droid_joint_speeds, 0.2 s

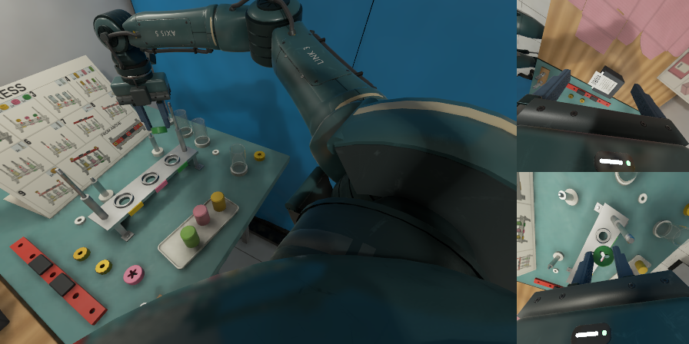R joints 104 36 -108 66 -76 86 -114, 579 -271 185, 0 -1 -100, -61 -79 1, 35. L joints 119 63 -99 99 -74 104 -24, 432 340 295, 0 0 -100, 88 48 0, 110. Torso joints 375. Base. Head -52 47. Camera 79 -62 503, 42 -54 -73, -79 -62 0

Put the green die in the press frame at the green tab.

[-0.01, -0.01, 0.00, -0.02, 0.00, 0.00, -0.01, 0.73, -0.01, -0.01, 0.00, -0.01, 0.00, 0.00, -0.01, 0.00, 0.000, -0.001, 0.029, -0.10, 0.00, 0.00]
